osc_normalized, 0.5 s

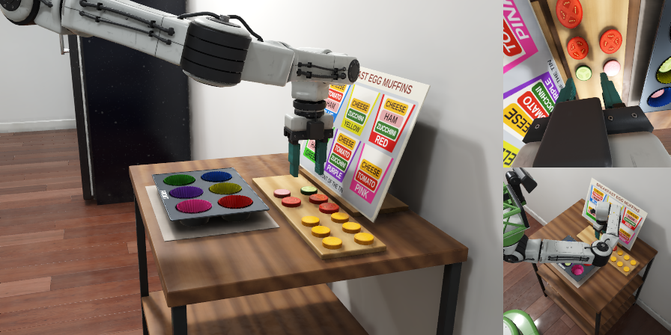R 836 111 68, -1 0 -100, -96 -28 1, 49. Base. Camera 699 -1043 442, 1 95 -31, 100 -1 0

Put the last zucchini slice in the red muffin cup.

[0.024, 0.009, -0.050, 0.000, 0.000, 0.000, -0.03, 0.000, 0.000, 0.000]
